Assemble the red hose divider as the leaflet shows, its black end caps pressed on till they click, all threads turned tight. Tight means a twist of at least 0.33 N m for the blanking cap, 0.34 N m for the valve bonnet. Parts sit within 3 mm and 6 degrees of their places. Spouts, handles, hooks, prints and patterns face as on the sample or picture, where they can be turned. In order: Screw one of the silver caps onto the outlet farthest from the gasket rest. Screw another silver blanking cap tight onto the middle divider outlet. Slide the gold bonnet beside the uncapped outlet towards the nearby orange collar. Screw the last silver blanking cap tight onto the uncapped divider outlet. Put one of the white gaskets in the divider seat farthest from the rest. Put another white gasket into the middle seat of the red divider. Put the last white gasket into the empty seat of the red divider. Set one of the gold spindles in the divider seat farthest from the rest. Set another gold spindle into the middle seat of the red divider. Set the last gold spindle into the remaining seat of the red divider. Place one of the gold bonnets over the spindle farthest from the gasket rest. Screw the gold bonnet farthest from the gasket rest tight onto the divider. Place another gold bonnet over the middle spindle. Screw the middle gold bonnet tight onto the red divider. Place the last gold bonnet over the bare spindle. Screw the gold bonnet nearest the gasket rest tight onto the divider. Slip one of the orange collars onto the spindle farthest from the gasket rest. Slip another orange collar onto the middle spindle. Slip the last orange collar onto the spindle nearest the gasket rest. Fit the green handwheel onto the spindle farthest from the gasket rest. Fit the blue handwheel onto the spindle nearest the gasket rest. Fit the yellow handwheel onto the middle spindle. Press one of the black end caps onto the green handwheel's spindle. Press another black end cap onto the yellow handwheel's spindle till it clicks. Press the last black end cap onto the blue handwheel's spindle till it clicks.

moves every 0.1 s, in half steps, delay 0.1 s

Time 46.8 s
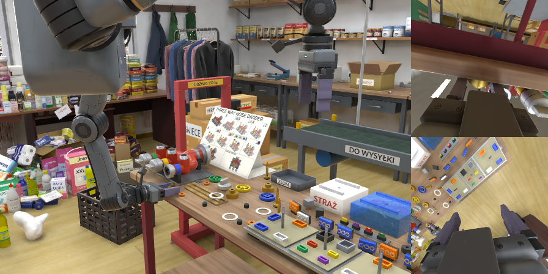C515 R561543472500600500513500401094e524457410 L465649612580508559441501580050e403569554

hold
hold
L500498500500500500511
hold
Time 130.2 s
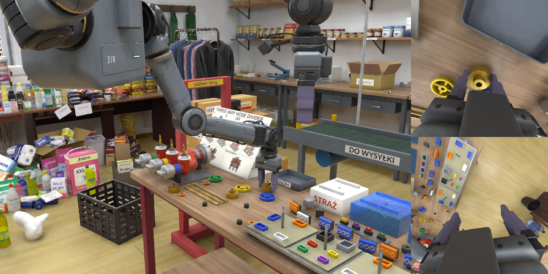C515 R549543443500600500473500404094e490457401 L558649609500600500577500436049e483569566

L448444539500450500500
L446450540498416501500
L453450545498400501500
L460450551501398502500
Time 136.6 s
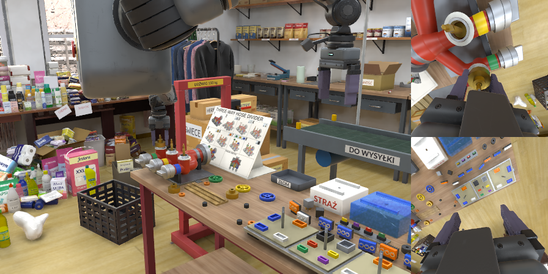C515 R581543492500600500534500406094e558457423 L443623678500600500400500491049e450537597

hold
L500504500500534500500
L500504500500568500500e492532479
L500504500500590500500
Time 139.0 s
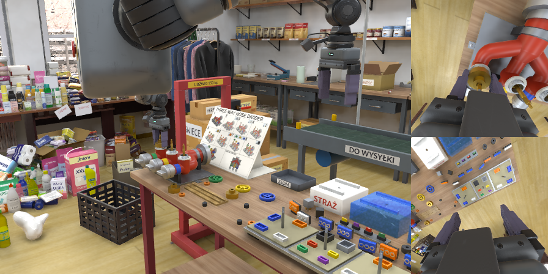C515 R581543492500600500533500406094e558457423 L444623678500600500567500425049e433534600

L500502496500536500500
L500502496500536500500
L501502497500542500500
L501502497500568500500
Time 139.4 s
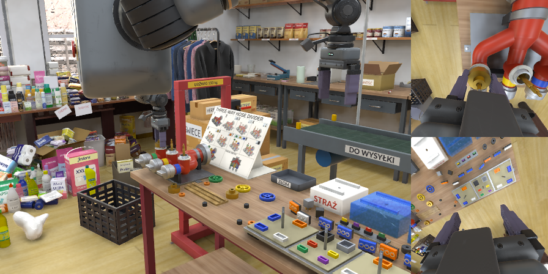C515 R581543492500600500534500406094e558457423 L444623678500600500543500410049e433532601

L499502498500594500500
L499500498500606500500e497502499
L499500498500608500500
L499500498500608500500e496504497
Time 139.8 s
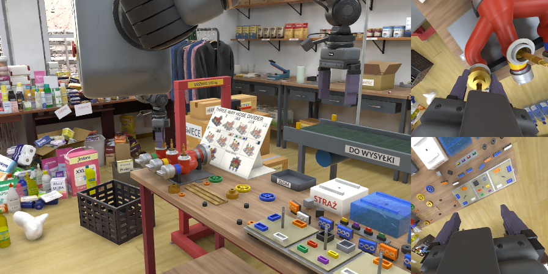C515 R581543492500600500534500406094e558457423 L444623678500600500480500402049e434530602

L499500498502608499500
L499500498502608499500e498498501
L500500500502608499500e499504498
L500500500502606499500
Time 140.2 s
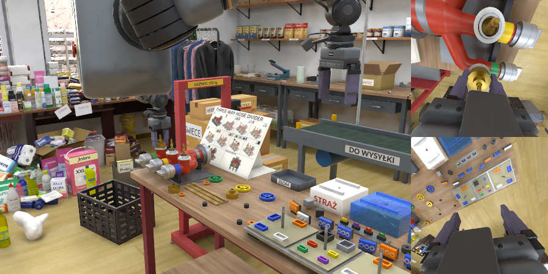C515 R581543492500600500534500406094e558457424 L444623678500600500414500450049e434530603

L500500500502602499500e500502500
L502500499500578500500e496508495
L502500499500550500511
L502500499500528500500
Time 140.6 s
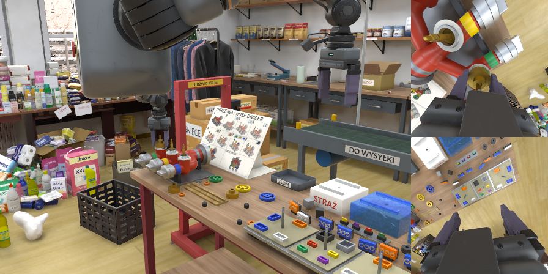C515 R581543492500600500534500406094e558457424 L443623678500600500402500520049e433530602

L502500499500514500500
hold
hold
hold
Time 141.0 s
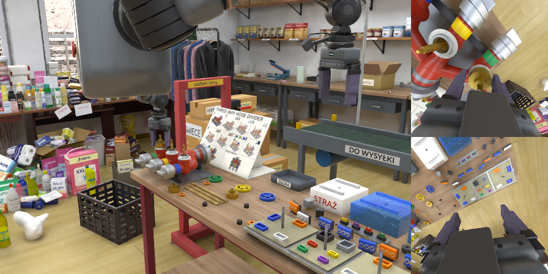C515 R582543492500600500534500406094e558457423 L444623678500600500406500534060e434530602

hold
hold
hold
L500500500500474500500
L500500500500442500500
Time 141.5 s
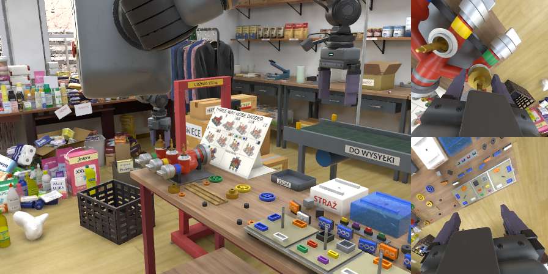C515 R581543492500600500534500406094e558457423 L444623678500600500405500530060e434530602

L498502501500418500500e495518489
L498502501500400500500
L500502500500394500500
L501500502500392500500
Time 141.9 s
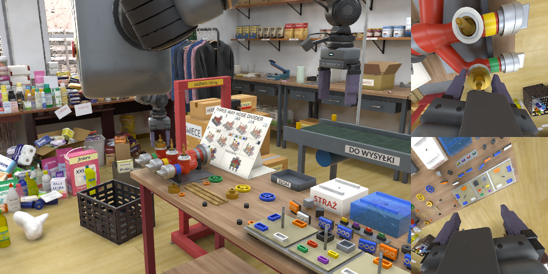C515 R581543492500600500534500406094e558457423 L444624678500600500407500464060e433533601

L501500502500392500500e503534479
L500502500500394500500
L499502498500392500500
L500500500501392502500
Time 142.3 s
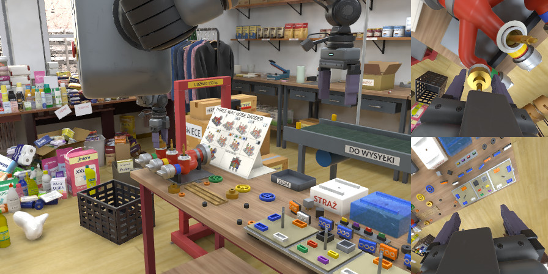C515 R581543492500600500534500406094e558457423 L444624678500600500464500407060e433540596

L500500500501394502500
L500502500500394500500
L500500500500392500500
L500498500500392500500
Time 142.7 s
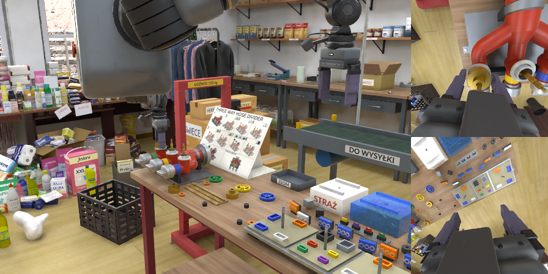C515 R581543492500600500534500406094e558457423 L443624678500600500545500411060e437546592

L502500499500394500500
L501500502501394502500
L500500500501394502500
L500500500500394500500
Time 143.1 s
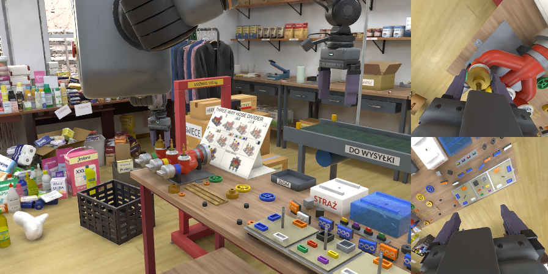C515 R581543492500600500534500406094e558457423 L444624678500600500596500473060e441548590

L500500500500394500500
L499500503500394500500
L498500501500394500500
L500500500500392500500
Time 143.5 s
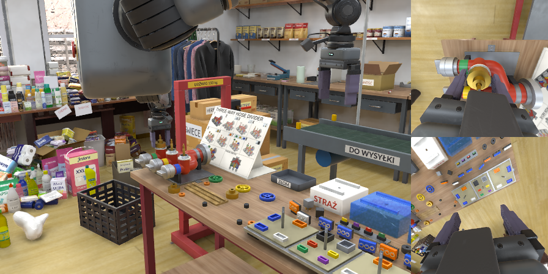C515 R581543492500600500534500406094e558457423 L444624678500600500585499553060e446545592

L502500499500392500500
L500500500498394501500
L498498501498394501500
L498498501501394502500
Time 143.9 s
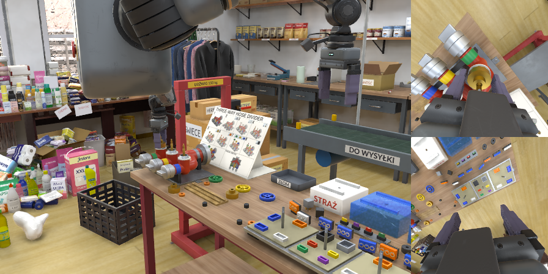C515 R581543492500600500534500406094e558457423 L444624678500600500517500598060e450538597

L500500500501394502500
L502500499500394500500e498482510
L500498500500392500500e500500500
L499502498500392500500e500500500
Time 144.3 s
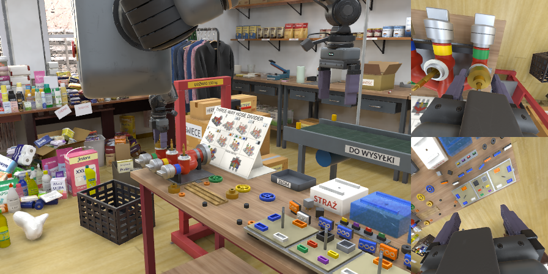C515 R581543492500600500534500406094e558457423 L443623678500600500439500579060e449531601

L500502500500392500500e500500500
L501498502500396500500
L500500500500406500500e501502497
L501500502502422499460
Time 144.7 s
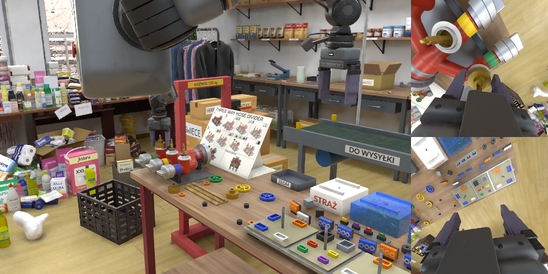C515 R581543492500600500534500406094e558458423 L444624678500600500401500510060e449530602

L501502497500452500460
L501498502500478500460
hold
L500502500500500500460
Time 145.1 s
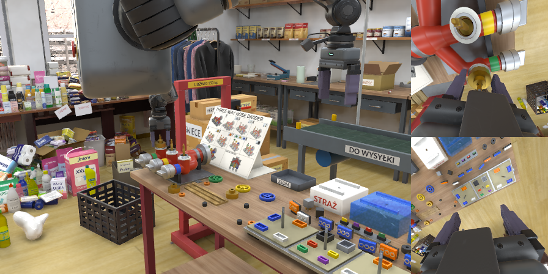C515 R581543492500600500534500406094e558457423 L444623678500600500402500479052e449530602

L502502499500500500460
L502502499500500500490
L502502499500502500490
L502502499500502500490
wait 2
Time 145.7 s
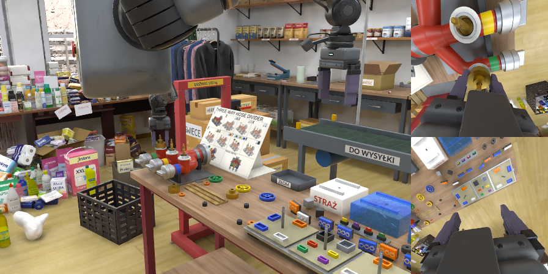C515 R581543492500600500534500406094e558457424 L443623678500600500402500479049e449530602

L502502499500534500500
L502502499500570500500
L502502499500590500500
L502502499500602500500e503536479
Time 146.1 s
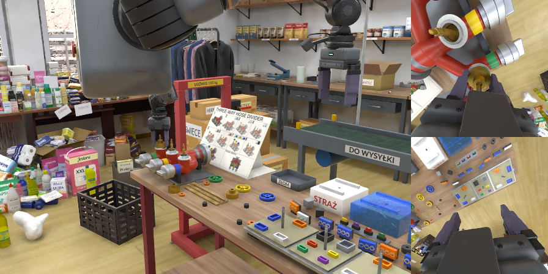C515 R581543492500600500534500406094e558457424 L443624678500600500401500513049e450532601

L500502500500608500500
L500502500500608500500
L500500500500608500500
L500500500500608500500
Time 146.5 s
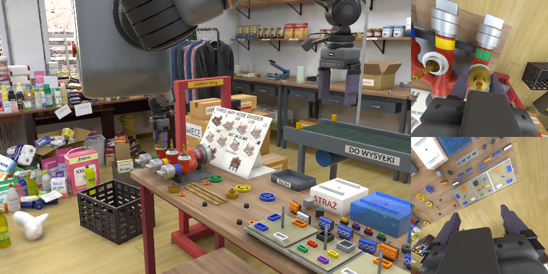C515 R581543492500600500534500406094e558457424 L444624678500600500442500582049e449539596

L500500500500608500500
L500500500500608500500
L500500500500606500500
L500500500500606500500
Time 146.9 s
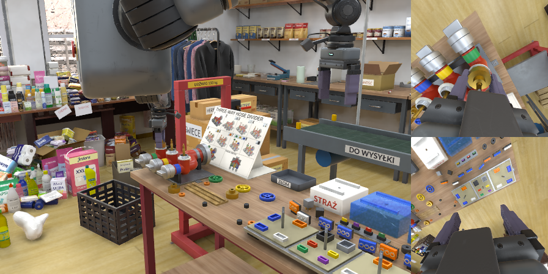C515 R581543492500600500534500406094e558457424 L444624678500600500522500598049e446546592

L500500500501606502500
L500500500501608502500
L500500500501606502500
L500500500501606502500
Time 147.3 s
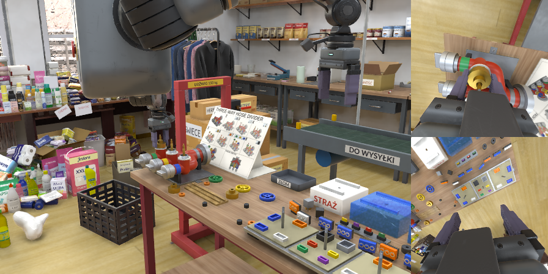C515 R581543492500600500534500406094e558457424 L444624678500600500587500550049e441548590

L501500502501608502500e473484513
L501500502501606502500
L501500502501606502500
L501500502500606500500
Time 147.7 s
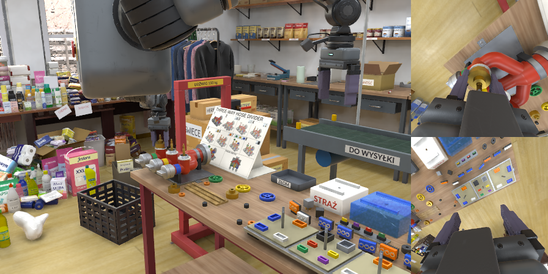C515 R581543492500600500534500406094e558457423 L443624678500600500595500470049e436545593

L501498502500606500500
L503498501502606499500
L503498501502606499500
L503498501500608500500
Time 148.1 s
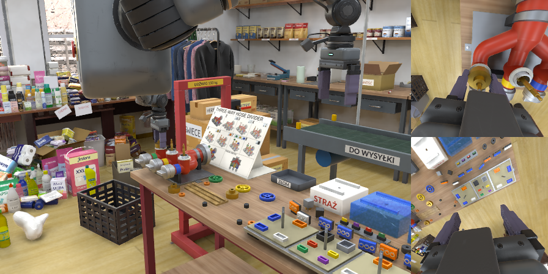C515 R581543492500600500534500406094e558457423 L443624678500600500542500409049e433537598

L503498501500608500500
L503498501500606500500
L502498499500606500500
L502498499500608500500e497500499
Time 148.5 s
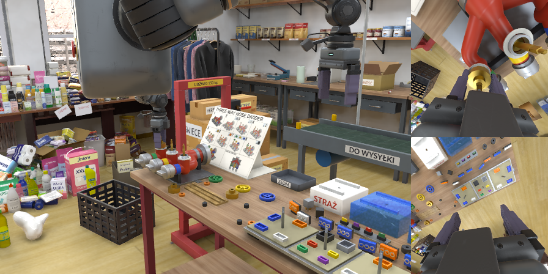C515 R581543492500600500534500406094e558457423 L443624678500600500462500408049e434531602

L502498499500608500500
L502498499500606500500e497500499
L502498499500608500500e496506497
L502498499500602500500
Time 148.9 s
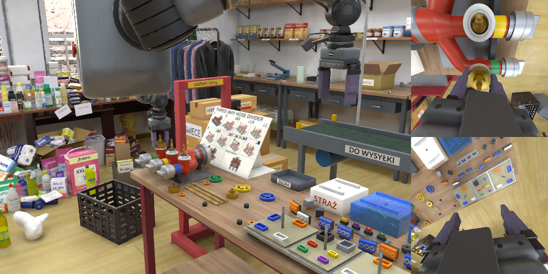C515 R581543492500600500534500406094e558457423 L443624678500600500406500466049e434530602

L502498499500570500500
L502496499500538500500
L502496499500524500500
L502496499500520500500e496506495
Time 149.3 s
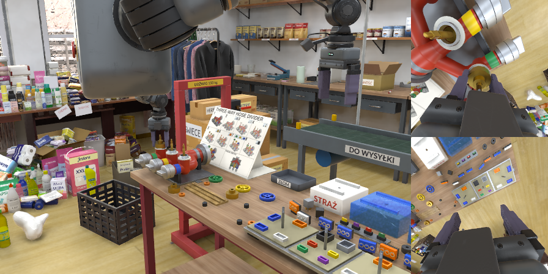C515 R581543492500600500534500406094e558458423 L443624678500600500401500513049e434529603

L502496499500520500500
L502496499500520500511e496508495
L502496499500518500500
L502496499500514500500
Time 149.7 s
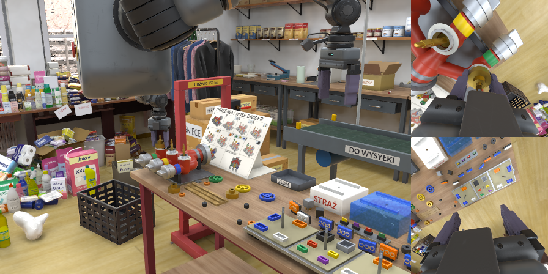C515 R581543492500600500534500406094e558457423 L443624678500600500404500528049e434530602

L502496499500508500500
hold
hold
L498500501
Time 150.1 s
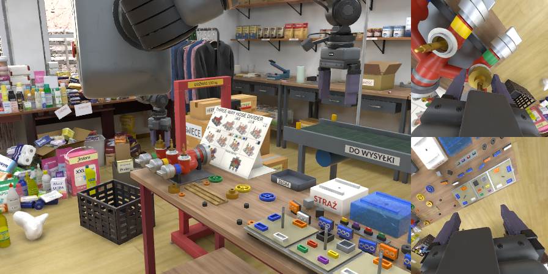C515 R581543492500600500534500406094e558457423 L444624678500600500406500534060e434530602

hold
hold
hold
L500500500500472500500
L500502500500442500500
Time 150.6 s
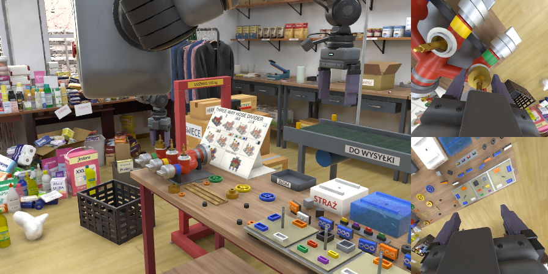C515 R581543492500600500534500406094e558458423 L443624678500600500405500530060e433530602

L500502500500418500500e496518488
L500502500500400500500
L499504498500394500500
L500502500500394500500e501534479
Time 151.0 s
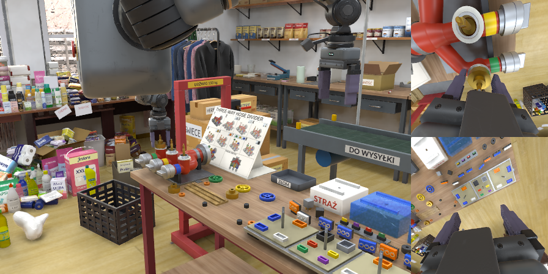C515 R581543492500600500534500406094e558457423 L443624678500600500407500464060e433534600

L500500500500394500500
L502502499500394500500
L501500502500394500500
L500500500500392500500
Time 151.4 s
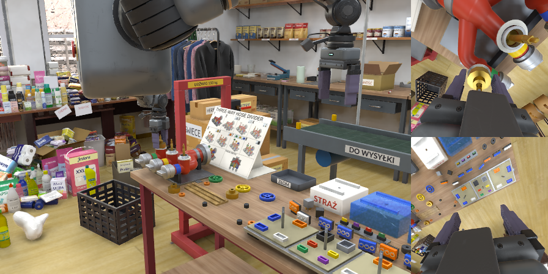C515 R581543492500600500534500406094e558457423 L444624678500600500463500407060e434541596

L500500500500394500500
L500500500501394502500
L500500500501394502500
L502500499500394500500
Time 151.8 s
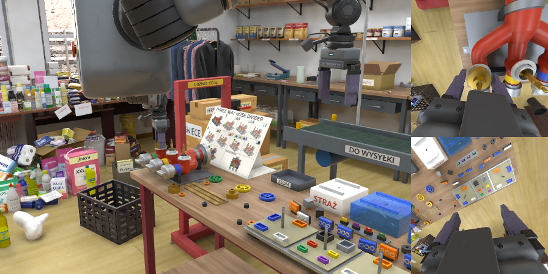C515 R581543492500600500534500406094e558457424 L443624678500600500544500410060e437546591

L500500500500394500500
L501500502500394500500
L500500500501394502500
L500500500501394502500
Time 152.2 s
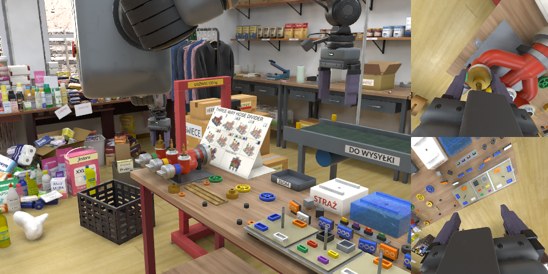C515 R581543492500600500534500406094e558457424 L444624678500600500596500472060e442548590

L500500500500394500500
L498498501500394500500
L498498501500394500500e522464527
L500500500500394500500
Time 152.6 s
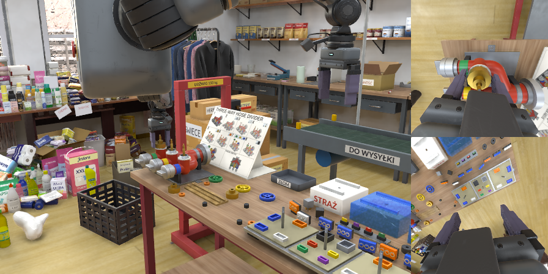C515 R581543492500600500534500406094e558457423 L443624678500600501585500552060e447544593

L501500502498394501500
L500500500498394501500
L500498500500394500500
L501500497500394500500e499480512
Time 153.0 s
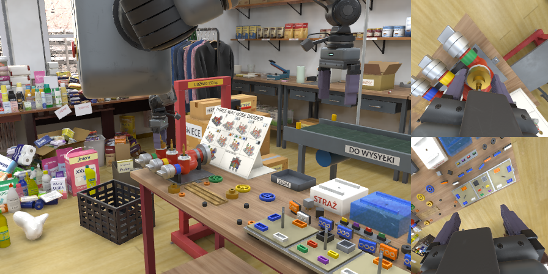C515 R581543492500600500534500406094e558457423 L444624678500600500519500598060e449534599

L500500500500394500500e500492504
L498500501500394500500e500498500
L500500500500392500500e500500500
L500500500500392500500e502500499
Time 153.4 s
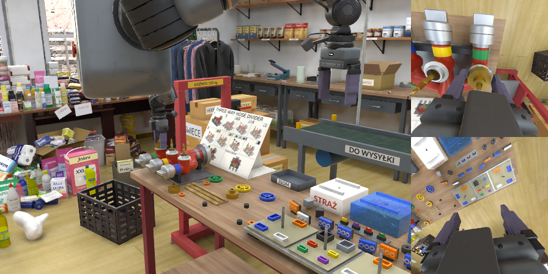C515 R581543492500600500534500406094e558457423 L443624678500600500441500581060e449532601

L500500500500392500500e502502499
L500500500500394500500e499496503
L501500502500406500500e500500500
L501500502500424500460
